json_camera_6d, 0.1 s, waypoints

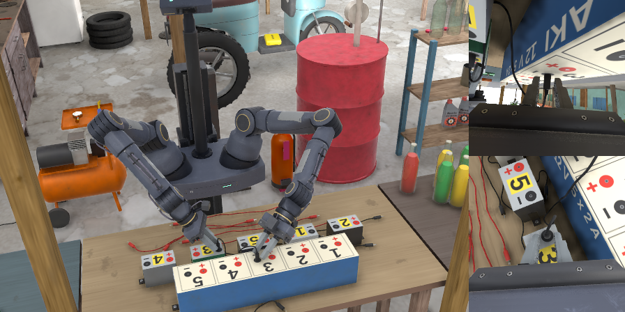R -68 294 1758, 62 69 37, -9 53 -84, 24. L 81 306 1663, -56 81 -16, 68 35 -64, 24. Base. Camera 1282, -5 -85 -53
{"right": {"position": [-0.068, 0.294, 1.758], "rotation": [0.782, -0.490, -0.386, -0.086, 0.529, -0.844], "gripper": 0.024}, "left": {"position": [0.081, 0.306, 1.663], "rotation": [0.464, 0.468, 0.752, 0.685, 0.349, -0.640], "gripper": 0.024}, "base": [0.000, 0.000, 0.000]}

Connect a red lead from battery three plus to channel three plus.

{"right": {"position": [-0.072, 0.288, 1.755], "rotation": [0.786, -0.484, -0.384, -0.084, 0.533, -0.842], "gripper": 0.024}, "left": {"position": [0.088, 0.297, 1.666], "rotation": [0.464, 0.463, 0.755, 0.684, 0.355, -0.637], "gripper": 0.024}, "base": [0.001, 0.001, -0.001]}
